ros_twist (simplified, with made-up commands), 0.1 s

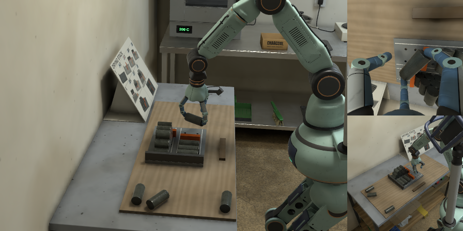R 448 -52 124, -3 -18 -98, 48 86 -17, 79, tips 0 -41 146, 49 25 147, -42 21 146. Base. Camera 373 1714 993, 9 -89 -44, -99 -10 2

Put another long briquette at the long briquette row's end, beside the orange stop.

twist: {linear: {x: 0.056, y: 0.151, z: -0.044}, angular: {x: 0.03, y: 0.00, z: 1.31}}
gripper: {position: 0.064}
thumb: {thumb_x: 0.000, thumb_y: 0.000, thumb_z: 0.000}
index: {index_x: 0.000, index_y: 0.000, index_z: 0.000}
middle: {middle_x: 0.000, middle_y: 0.000, middle_z: 0.000}
cmd_vel: {linear: {x: 0.000, y: 0.000}, angular: {z: 0.00}}
